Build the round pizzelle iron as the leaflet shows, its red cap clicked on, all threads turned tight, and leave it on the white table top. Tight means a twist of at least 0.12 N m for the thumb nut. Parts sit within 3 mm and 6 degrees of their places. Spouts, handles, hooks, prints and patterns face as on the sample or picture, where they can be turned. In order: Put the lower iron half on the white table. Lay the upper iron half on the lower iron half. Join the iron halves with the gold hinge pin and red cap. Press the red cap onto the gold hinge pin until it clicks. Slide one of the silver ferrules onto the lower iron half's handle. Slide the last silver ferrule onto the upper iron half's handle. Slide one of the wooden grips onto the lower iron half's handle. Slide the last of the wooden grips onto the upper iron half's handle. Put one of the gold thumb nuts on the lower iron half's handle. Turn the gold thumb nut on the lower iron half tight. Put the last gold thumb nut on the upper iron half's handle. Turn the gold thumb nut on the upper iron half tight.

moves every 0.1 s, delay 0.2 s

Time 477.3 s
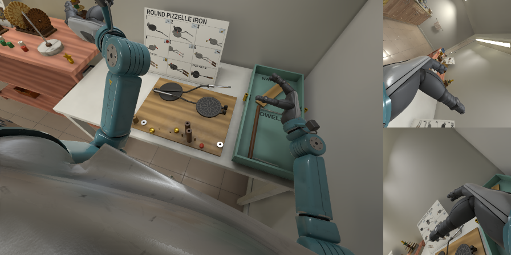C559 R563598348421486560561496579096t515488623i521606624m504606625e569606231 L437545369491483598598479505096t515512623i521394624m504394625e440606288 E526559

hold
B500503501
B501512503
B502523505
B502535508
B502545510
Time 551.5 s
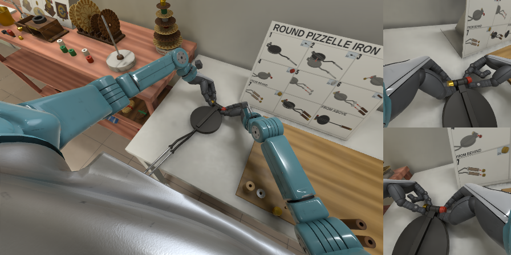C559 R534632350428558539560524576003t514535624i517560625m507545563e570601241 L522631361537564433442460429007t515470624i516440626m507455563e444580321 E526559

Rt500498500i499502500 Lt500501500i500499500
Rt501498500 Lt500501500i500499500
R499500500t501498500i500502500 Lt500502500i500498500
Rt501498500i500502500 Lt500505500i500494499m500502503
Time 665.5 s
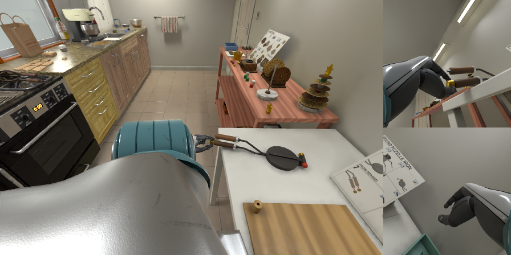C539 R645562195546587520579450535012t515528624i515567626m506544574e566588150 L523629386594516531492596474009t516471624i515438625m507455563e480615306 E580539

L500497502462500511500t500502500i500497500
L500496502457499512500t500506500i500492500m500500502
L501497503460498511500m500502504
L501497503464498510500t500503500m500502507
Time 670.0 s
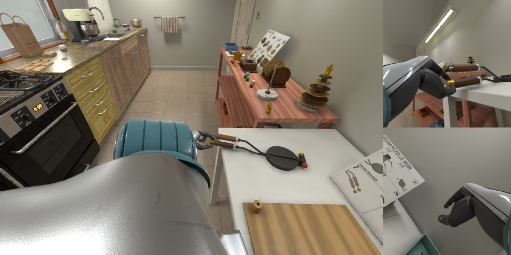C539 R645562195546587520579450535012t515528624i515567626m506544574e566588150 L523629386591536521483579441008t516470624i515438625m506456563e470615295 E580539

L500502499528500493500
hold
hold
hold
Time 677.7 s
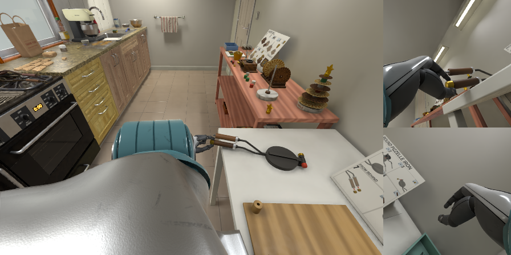C539 R645563195546587520579450535012t515528624i515567626m506544574e566588150 L523629386594515531492597477013t514473625i515436625m507455564e480614307 E580539

L500496503458499512500t501502500m499500506
L500496503461498511500m499500506
L500497503465498510500m500500505e449477516
L500499503467499509500m500500502
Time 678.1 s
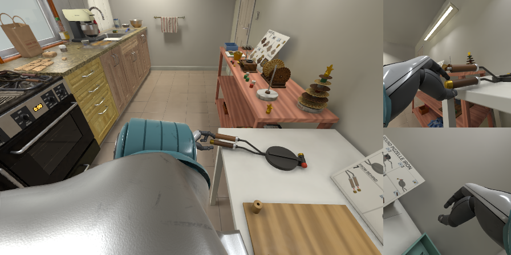C539 R645563195546587520579450535012t515528624i515567626m506544574e566588150 L524629386589544513478566428019t515477625i515430625m507457569e466613295 E580539

L501499504466499509500m500500502
L501499504463499510500
L501500505459499511500
L501502506453499513500
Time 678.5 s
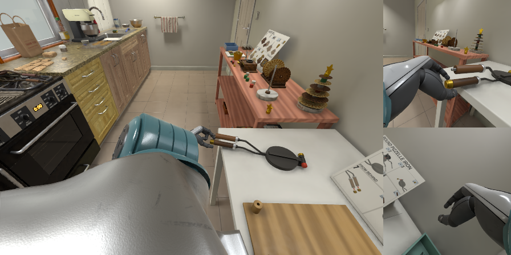C539 R645563195546587520579450535012t515528624i515567626m506544574e566588150 L524628387580558485472513405019t515477625i515430625m506457573e442597311 E580539

L501503506448499515500
L502503505447499516500
L502504504449499515500
L501501503463499511500
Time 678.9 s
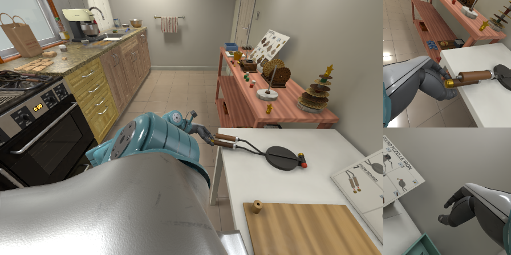C539 R645563195546587520579450535012t515528624i515567626m506544574e566588150 L524629387569548446478443421019t515477625i515430625m506457574e446582336 E580539

L500498502483500506500
hold
L499500499
hold
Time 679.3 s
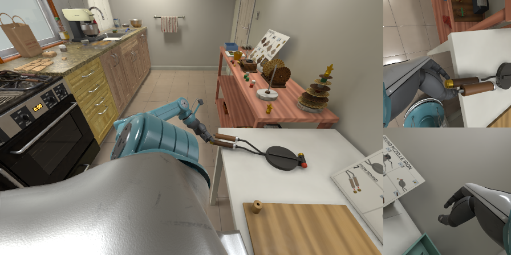C539 R645563195546587520579450535012t515528624i515567626m506544574e566588150 L524629387565529430488413453019t515477625i515430625m506457574e456577346 E580539

hold
hold
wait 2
L499501501
hold
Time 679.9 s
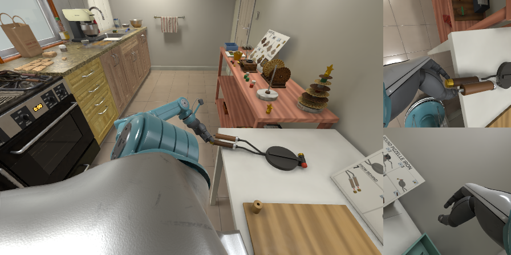C539 R645563195546587520579450535012t515528624i515567626m506544574e566588150 L524629387565529430488413452019t515477625i515430625m506457574e455578346 E580539

hold
Lt500498500
L498500501t500494500i500506500
L497500503501500499500t500494500i500510500
L498500503502501499500t500494500i500505500
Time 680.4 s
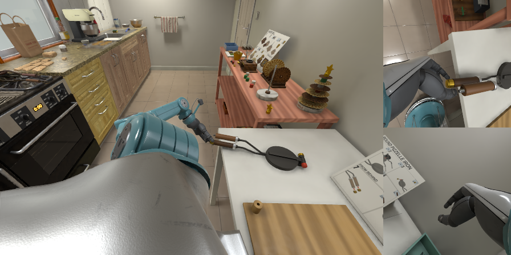C539 R645563195546587520579450535012t515528624i515567626m506544574e566588150 L524629388565529430488413452018t515476625i515430625m506457574e456578346 E580539

L500500501506500498500t500495500i500505500
L500499498523500493500t500498499i500503499
L499497496540501488500t501494498i501508498m500500499
L498496496549501485500t502488496i502511496m500500497
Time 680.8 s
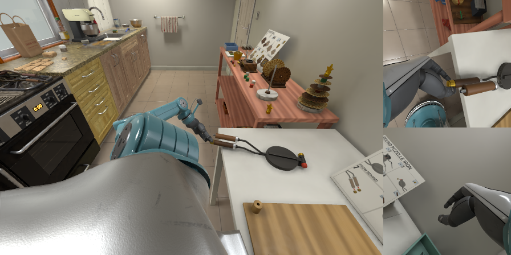C539 R645563195546587520579450535012t515528624i515567626m506544574e566588150 L523629388566536434483422440010t515472625i515437626m506457574e451579342 E580539

L498496495551500484500t501486496i502513496
L498497495549500485500m500500497
L499498495545500486500m500500497
L499499496540500488500m500500497
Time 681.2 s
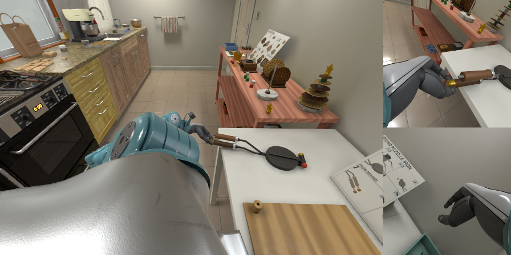C539 R645563195546587520579450535012t515528624i515567626m506544574e566588150 L523629388574556464472476407008t516470624i516438625m506457572e441589325 E580539

L499500497535500489500m500500497
L499500497532500490500
L499501497532500491500m500500497
L499502497535501490500
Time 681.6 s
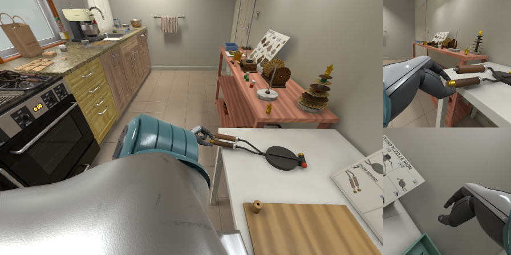C539 R645562195546587520579450535012t515528624i515567626m506544574e566588150 L523629387584554496474534410008t515470624i515438625m506456568e449605303 E580539

L499502497538501489500m500500497
L499503497541501488500
L499504497541500489500
L499502499528499493500m500499498
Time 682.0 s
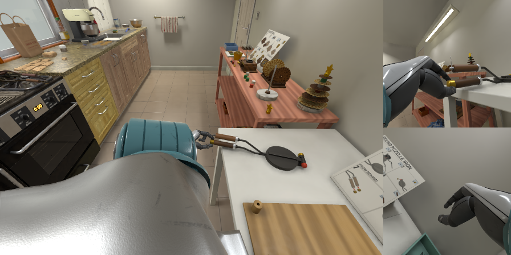C539 R645563195546587520579450535012t515528624i515567626m506544574e566588150 L523629387592532522484583446008t515470624i515438625m507456564e474615298 E580539

L499500500511500497500
L500499500502501500500
hold
Lt500489497i501509497
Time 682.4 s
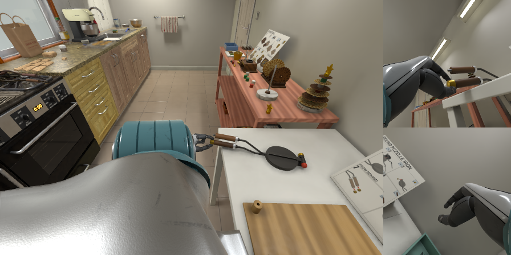C539 R645563195546587520579450535012t515528624i515567626m506544574e566588150 L523629387594519529491594468008t515471624i516439625m507455563e479615305 E580539

Lt500494499i500505499
Lt500499500i501500500
L500500500499500501500t500501500i500499500
L500500500497500501500i500498500
L500500500487500504500t500501500i499498500
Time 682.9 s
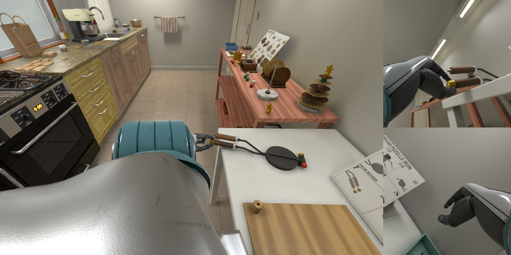C539 R645563195546587520579450535012t515528624i515567626m506544574e566588150 L523629387594520529490594468010t515472625i515439625m507455562e479615305 E580539

L500498501470500509500t500502500i500497500
L500497502460500512500t500505500i500494500m500501504
L500496503460499512500t500504500i500494500
L501497503463499511500t500502500m500502507e447481505
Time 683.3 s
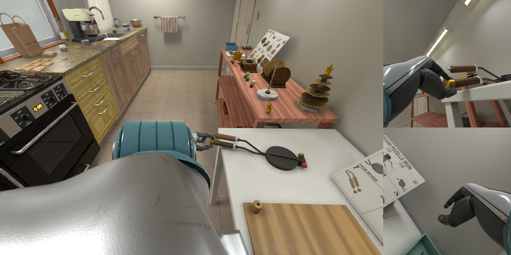C539 R645563195546587520579450535012t515528624i515567626m506544574e566588150 L523629387592532523484584449013t515474625i515436625m507455562e474615299 E580539

L501498503466499510500m500501507
L501499503467499509500m500500506
L501499503467499509500m500500502
L501499504463499510500m500499502
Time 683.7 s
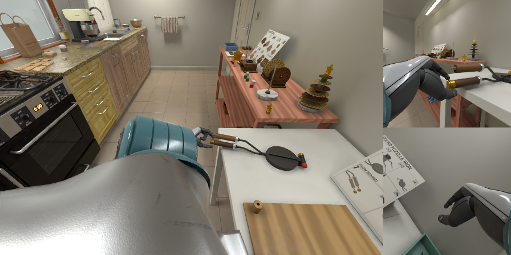C539 R645563195546587520579450535012t515528624i515567626m506544574e566588150 L523629387584554500473541413018t515477625i515430625m507458570e454608300 E580539

L501500505457499512500
L501502506452499514500
L501503506450499515500
L501503505450499515500
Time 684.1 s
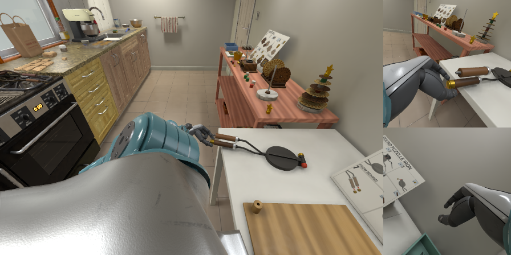C539 R645563195546587520579450535012t515528624i515567626m506544574e566588150 L523629388576557469472486405019t515477625i515430625m507457573e440591319 E580539

L502503503452499515500
L502502503458500513500
L501501503468500510500
L499501502476500508500
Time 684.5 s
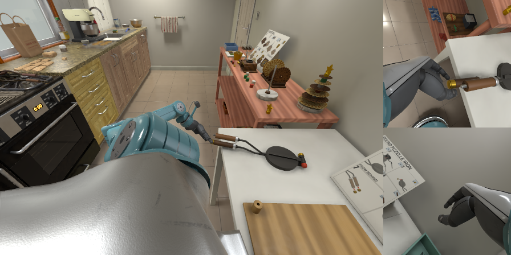C539 R645563195546587520579450535012t515528624i515567626m506544574e566588150 L523630388566536434483422440019t515477625i515430625m507457574e451578343 E580539

L499503500480500507500
L500502500485500505500
L500500501492500502500
L499500500498500501500
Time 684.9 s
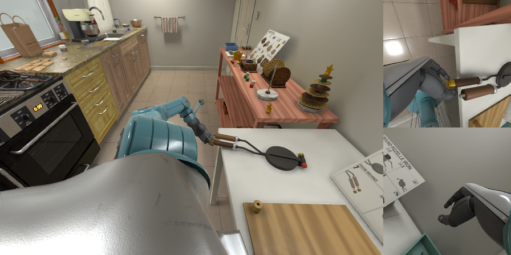C539 R645563195546587520579450535012t515528624i515567626m506544574e566588150 L523630388563515424494403476019t515477625i515430625m507457574e469575354 E580539

hold
L500501500
hold
hold
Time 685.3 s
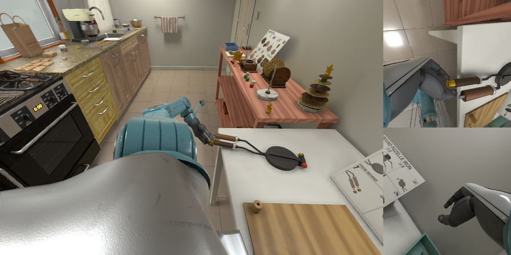C539 R645563195546587520579450535012t515528624i515567626m506544574e566588150 L523629388563511423496402483019t515477625i515430625m507457574e475574355 E580539

Lt500496500i500502500
Lt500494500i500508500
L500500500502500499500t500494500i500505500
L500500500505500498500t500494500i500505500
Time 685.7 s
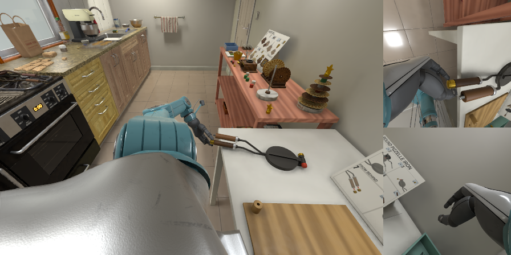C539 R645563195546587520579450535012t515528624i515567626m506544574e566588150 L523630388563511423496402483018t515476625i515430625m507457574e475574355 E580539

L500499499512500497500t500495500i500505500
L500498499519500495500t500497499i500504499
L499498499523500493500t501493498i501507498m500500498
L500498498528500491500t501488496i502511496m500500497
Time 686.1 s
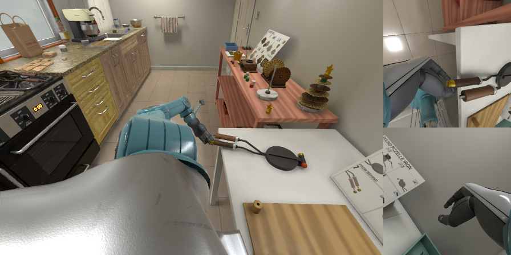C539 R645563195546587520579450535012t515528624i515567626m506544574e566588150 L523630388563516424493404474009t515471625i515437626m507457574e468574353 E580539

L500497498537500488500t501487496m500500497
L499496497546500486500t501486496i502512497m500500497
L498496496551500484500m500500497
L498496495552501484500m500500497
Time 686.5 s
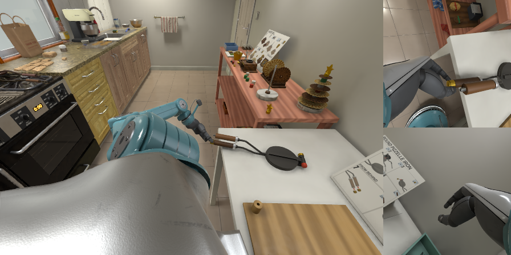C539 R645563195546587520579450535012t515528624i515567626m506544574e566588150 L523629388566538435482424437008t516470624i516439625m507456571e449577343 E580539

L499498495549500485500t500487496m500500497
L499499495544500486500
L499500495539500488500i502513495m500500497
L500501496535500489500
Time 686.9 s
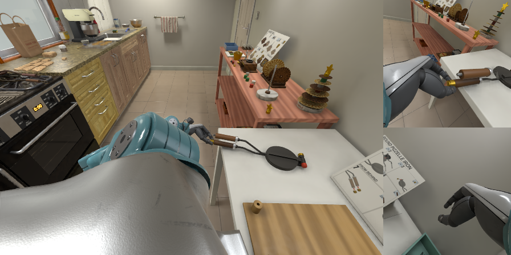C539 R645563195546587520579450535012t515528624i515567626m506544574e566588150 L523629388576558472472491404007t516469624i516438626m507456567e439591318 E580539

L500501497534501489500
L500502496535501489500m500499498
L500503496538501488500
L501504496541502487500
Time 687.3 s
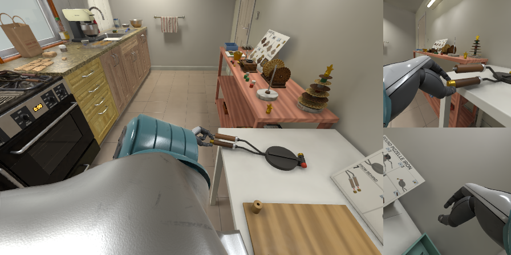C539 R645563195546587520579450535012t515528624i515567626m506544574e566588150 L522629387586551506475551418007t516470624i516439625m507456564e460611297 E580539

L501504497542501487500
L502504498540501487500
L502503499533501489500
L502501499519501494500
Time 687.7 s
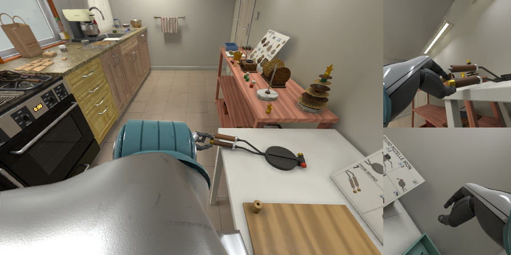C539 R645563195546587520579450535012t515528624i515567626m506544574e566588150 L522629387593525528487591461008t516469624i516438625m507455563e478615305 E580539

hold
hold
hold
L501499500
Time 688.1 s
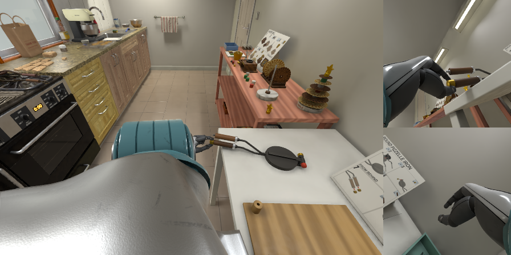C539 R645563195546587520579450535012t515528624i515567626m506544574e566588150 L522629387594511532494598484007t516469624i516438625m507455563e480613311 E580539

Lt500492498i501508498
Lt500499500i500501500
L501499500499500500500t500501500i500499500
L501499500497500500500t500501500i500498500
L501500500491500503500t500501500i500498500
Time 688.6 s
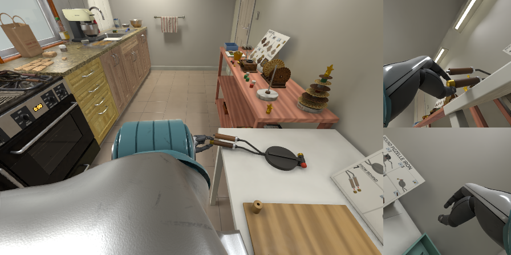C539 R645563195546587520579450535012t515528624i515567626m506544574e566588150 L522629387594511531494598483009t516471624i516438625m507455563e480613312 E580539

L501499501477500507500t500501500i500497500
L501497501466500510500t500505500i500494500m500501503
L500496502460499512500m500501507
L500496503458499512500m500502507
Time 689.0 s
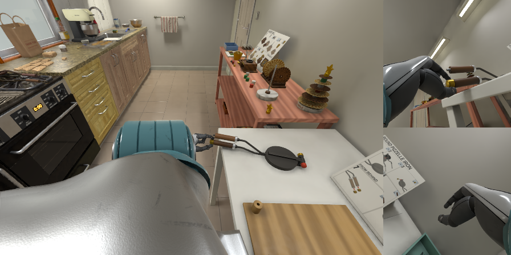C539 R645563195546587520579450535012t515528624i515567626m506544574e566588150 L523629387593528525485588455014t515474624i516434625m507456564e476615301 E580539

L500496503460498511500m499500506
L501497503463499511500i500499500m499500504
L501498503465499510500
L501499504465499510500m500500502
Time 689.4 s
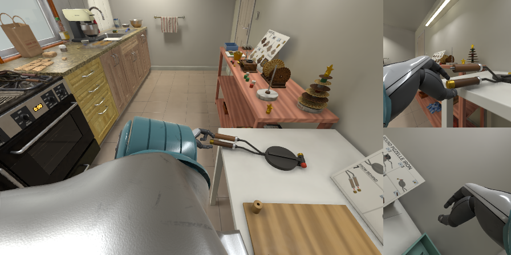C539 R645563195546587520579450535012t515528624i515567626m506544574e566588150 L523629387586550505475551418018t515477624i516430625m506457571e462612297 E580539

L501499504462499511500
L501500505458499512500
L501502505453499513500
L501503506448499515500
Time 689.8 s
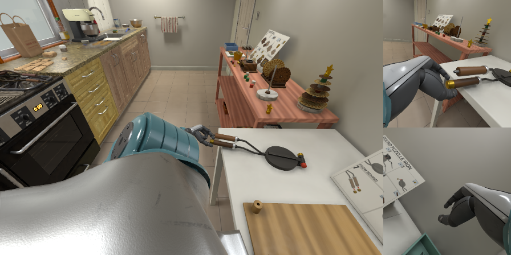C539 R645563195546587520579450535012t515528624i515567626m506544574e566588150 L523629388577558476471498404019t515477624i516429625m506457574e442596312 E580539

L502503505448499516500
L502503504451499515500
L501503503457500513500
L500501503467500510500
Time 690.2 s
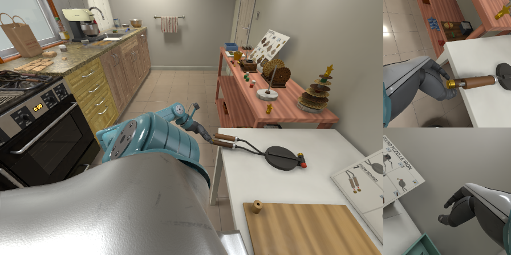C539 R645563195546587520579450535012t515528624i515567626m506544574e566588150 L523630388567541438481429432019t515477624i516429625m506457574e446580337 E580539

L500501502476500508500
L500503500480500507500
L500502501484500506500
L499500501491500503500
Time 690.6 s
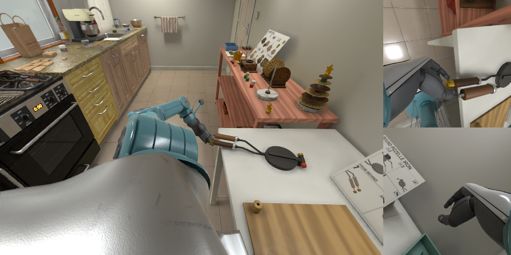C539 R645563195546587520579450535012t515528624i515567626m506544574e566588150 L523629388563517424492404472019t515477624i516429625m506457574e464575352 E580539

hold
hold
hold
Lt500498500
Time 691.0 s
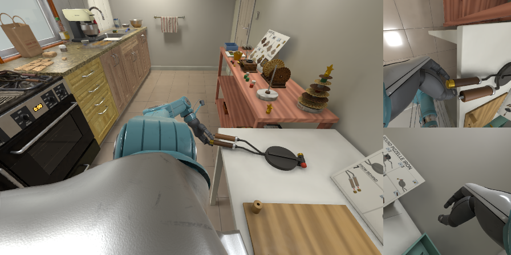C539 R645563195546587520579450535012t515528624i515567626m506544574e566588150 L523629388563510423496401483019t515477624i516429625m506457574e475574355 E580539

L500500500501500500500t500495500i500506500
L500500500502500499500t500495500i500510500
L500501500505500499500t500495500i500507500
L501500499512500496500t500496500i500505500
L500498499519500494500t500499500i500501500
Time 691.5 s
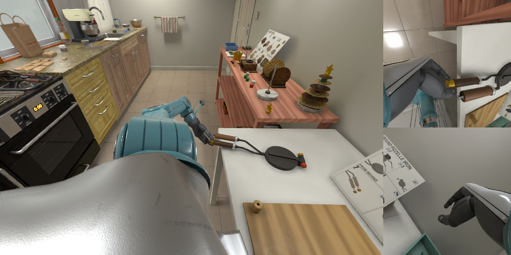C539 R645563195546587520579450535012t515528624i515567626m506544574e566588150 L523630388563512423495402481011t515473624i516435626m506457574e472575354 E580539

L499497499524500493500t500494498i500506498m500500499
L500497498529500491500t500489497i501510497m500500497
L500497497538500488500t501487496i502513496
L499496497547500486500m500500497
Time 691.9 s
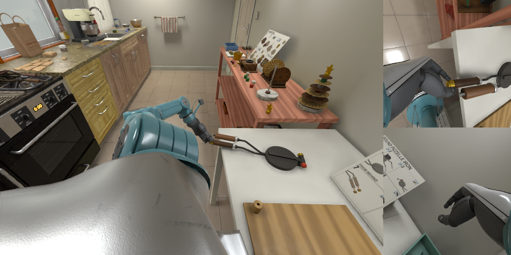C539 R645563195546587520579450535012t515528624i515567626m506544574e566588150 L523630388564526427489410458010t516472625i515437626m506457574e459575350 E580539

L499496496552500484500t500487496m500500497
L499496495552501484500m500500497
L499498494548500485500m500500497
L499499495543500486500
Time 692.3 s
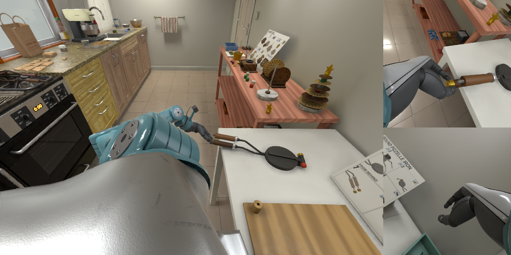C539 R645563195546587520579450535012t515528624i515567626m506544574e566588150 L523629388571553453475457413008t516470624i516438625m506457570e441583331 E580539

L499500496538500488500t500489497i502513496m500500497
L500501496535501489500
L500501496534501489500m500500497
L500502496535501489500
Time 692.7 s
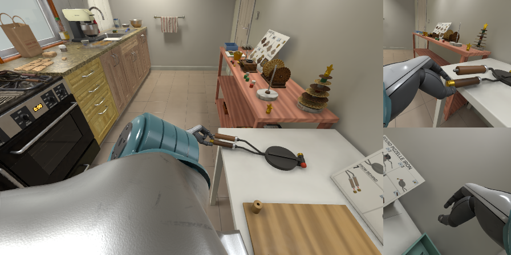C539 R645563195546587520579450535012t515528624i515567626m506544574e566588150 L523629387582556494473529408008t516470624i516438625m506457566e449605302 E580539

L500503497539501488500
L501503497542502487500t499488497m500499499
L501504497541501487500
L501504498539501487500
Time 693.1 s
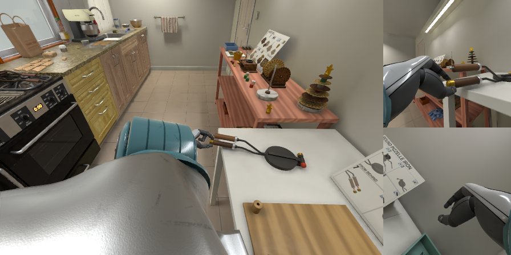C539 R645563195546587520579450535012t515528624i515567626m506544574e566588150 L522629387589543516479570432008t517470624i516438625m506457564e466614296 E580539

L501503499532501489500
L502500500517501494500
L502499500505501498500t497489497i502514495m500499500
hold
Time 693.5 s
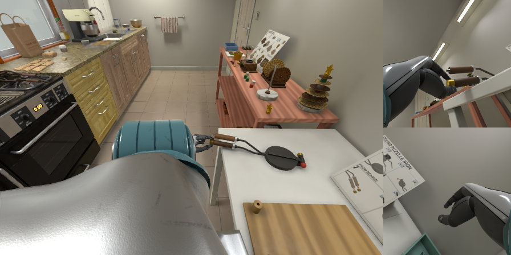C539 R645563195546587520579450535012t515528624i515567626m506544574e566588150 L522630387594514531493597479008t517469624i515437626m506456563e479614309 E580539

hold
hold
hold
hold
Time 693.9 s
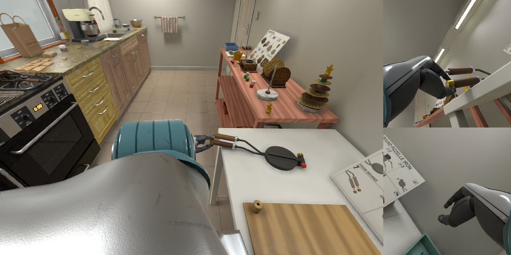C539 R645563195546587520579450535012t515528624i515567626m506544574e566588150 L523629387594511532494598483009t516470624i515438625m506455563e480613312 E580539

L501499500
hold
hold
Lt500490497i502510497
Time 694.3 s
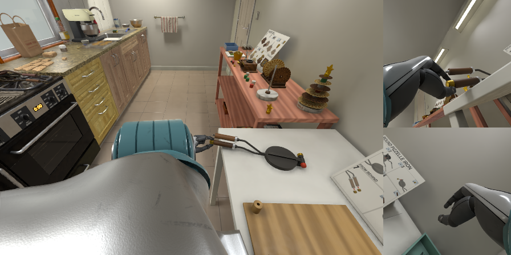C539 R645563195546587520579450535012t515528624i515567626m506544574e566588150 L523629387594511531494598483009t515471624i515439625m506455563e480613312 E580539

Lt500496499i501504499
L501499500498500501500t500501500i500499500
L501499500494500502500
L501499500481500506500t500501500i500498500
